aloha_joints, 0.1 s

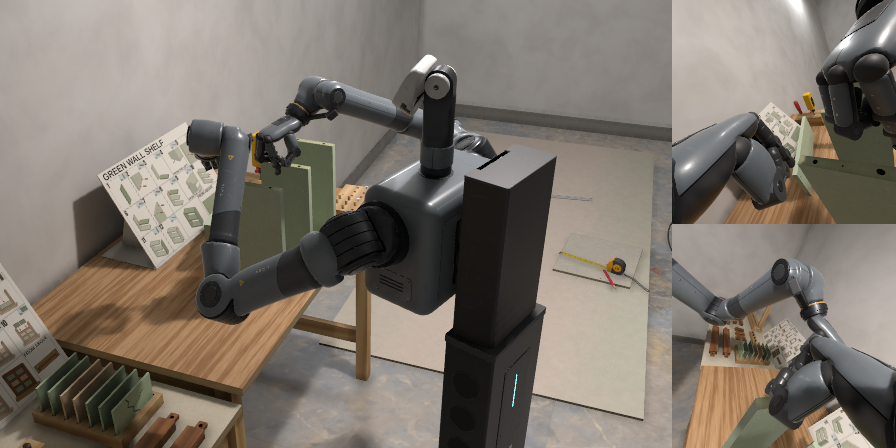R joints 61 56 -34 118 101 -63 0, 500 10 357, -6 30 -95, 30 92 27, 0, tips 35 43 85, 22 35 118, 6 44 75, -13 40 67. L joints 44 35 -15 116 55 -84 25, 600 77 345, 10 -29 -95, -84 49 -23, 0, tips 23 -43 81, 23 -47 124, 6 -44 75, -13 -40 67. Torso joints 621. Base. Camera -660 1115 1092, 57 -66 -48, -76 -65 -1
[0.769, 0.616, -0.267, 2.024, 0.958, -1.471, 0.437, 0.00, 0.023, -0.043, 0.081, 0.023, -0.047, 0.124, 0.006, -0.044, 0.075, -0.013, -0.040, 0.067, 1.057, 0.985, -0.599, 2.067, 1.769, -1.099, 0.000, 0.00, 0.035, 0.043, 0.085, 0.022, 0.035, 0.118, 0.006, 0.044, 0.075, -0.013, 0.040, 0.067, 0.621, 0.000, 0.000, 0.000]

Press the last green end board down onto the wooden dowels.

[0.791, 0.580, -0.298, 2.006, 0.938, -1.432, 0.442, 0.00, 0.023, -0.044, 0.081, 0.024, -0.047, 0.124, 0.006, -0.044, 0.075, -0.013, -0.040, 0.066, 1.039, 0.990, -0.603, 2.068, 1.765, -1.079, 0.060, 0.00, 0.030, 0.039, 0.080, 0.024, 0.053, 0.125, 0.006, 0.043, 0.076, -0.013, 0.040, 0.067, 0.621, 0.000, 0.000, 0.000]
